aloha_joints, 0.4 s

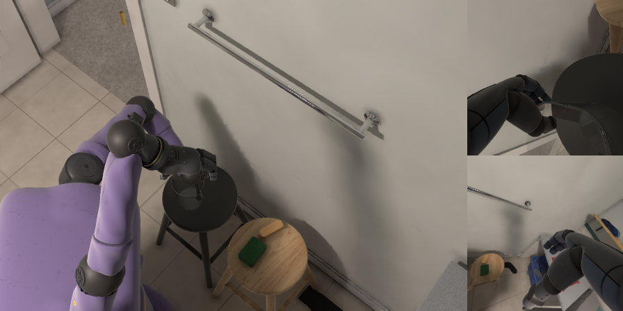R joints 164 -22 -70 20 -90 115 -134, 407 76 1368, 0 0 -100, 100 0 0, 83, tips 17 -11 104, 26 92 107, 7 92 107. L joints 74 62 -120 94 26 -62 97, 399 498 570, -34 28 -90, -83 -54 15, 22, tips 17 -21 105, 26 -59 106, 7 -59 106. Torso joints 225. Camera 477 -495 2407, 2 50 -86, 100 -8 -2
[1.291, 1.086, -2.102, 1.648, 0.458, -1.082, 1.687, 0.26, 0.017, -0.021, 0.105, 0.026, -0.059, 0.106, 0.007, -0.059, 0.106, 2.861, -0.390, -1.229, 0.350, -1.577, 2.006, -2.331, 1.00, 0.017, -0.011, 0.104, 0.026, 0.092, 0.107, 0.007, 0.092, 0.107, 0.225]

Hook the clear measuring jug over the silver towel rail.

[1.291, 1.086, -2.102, 1.648, 0.458, -1.083, 1.686, 0.14, 0.017, -0.026, 0.105, 0.026, -0.052, 0.106, 0.007, -0.052, 0.106, 2.861, -0.390, -1.229, 0.351, -1.577, 2.006, -2.331, 1.00, 0.017, -0.011, 0.104, 0.026, 0.092, 0.107, 0.007, 0.092, 0.107, 0.225]
